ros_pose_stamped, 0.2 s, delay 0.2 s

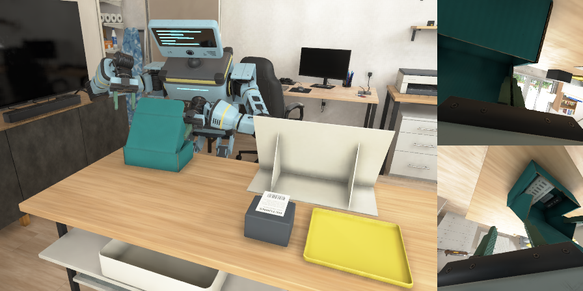R 567 -156 1022, 51 25 -82, -64 75 -16, 57. L 559 102 921, 93 2 -36, -4 100 -4, 2. Base. Camera 1659 563 1350, -89 -25 -37, -28 96 1
right_pose: {position: {x: 0.5675, y: -0.1555, z: 1.0219}, orientation: {x: -0.353, y: 0.887, z: 0.025, w: 0.296}}
right_gripper: {position: 0.0568}
left_pose: {position: {x: 0.5593, y: 0.1023, z: 0.9214}, orientation: {x: -0.028, y: 0.823, z: -0.005, w: 0.567}}
left_gripper: {position: 0.0023}
base: {forward: 0.0000, left: 0.0000, turn_left: 0.000}

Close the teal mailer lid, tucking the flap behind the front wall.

right_pose: {position: {x: 0.5976, y: -0.1310, z: 1.0603}, orientation: {x: -0.554, y: 0.811, z: 0.069, w: 0.176}}
right_gripper: {position: 0.0678}
left_pose: {position: {x: 0.5605, y: 0.1020, z: 0.9192}, orientation: {x: -0.026, y: 0.826, z: -0.002, w: 0.563}}
left_gripper: {position: 0.0002}
base: {forward: 0.0000, left: 0.0001, turn_left: 0.000}
